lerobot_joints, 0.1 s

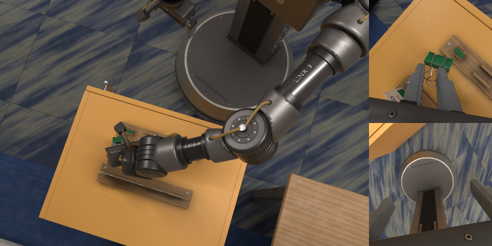R joints 142 -7 -136 144 -21 4 -141, 301 -99 307, 0 0 -100, 0 -100 0, 110. L joints 83 2 -117 52 -36 27 -155, 641 -19 124, 1 -51 -86, -79 52 -32, 18. Torso joints 760. Camera 636 225 1321, -14 -12 -98, -65 76 0
{"right_j1.pos": 142.5, "right_j2.pos": -6.7, "right_j3.pos": -135.8, "right_j4.pos": 143.8, "right_j5.pos": -21.0, "right_j6.pos": 3.6, "right_j7.pos": -141.0, "right_grip.pos": 100, "left_j1.pos": 83.1, "left_j2.pos": 2.4, "left_j3.pos": -117.2, "left_j4.pos": 52.1, "left_j5.pos": -36.0, "left_j6.pos": 26.8, "left_j7.pos": -154.6, "left_grip.pos": 17, "t1.pos": 759.8}

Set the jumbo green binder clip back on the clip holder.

{"right_j1.pos": 142.5, "right_j2.pos": -6.6, "right_j3.pos": -135.8, "right_j4.pos": 143.8, "right_j5.pos": -21.0, "right_j6.pos": 3.5, "right_j7.pos": -141.0, "right_grip.pos": 100, "left_j1.pos": 86.3, "left_j2.pos": 3.6, "left_j3.pos": -117.8, "left_j4.pos": 61.0, "left_j5.pos": -37.8, "left_j6.pos": 18.8, "left_j7.pos": -153.7, "left_grip.pos": 11, "t1.pos": 759.8}
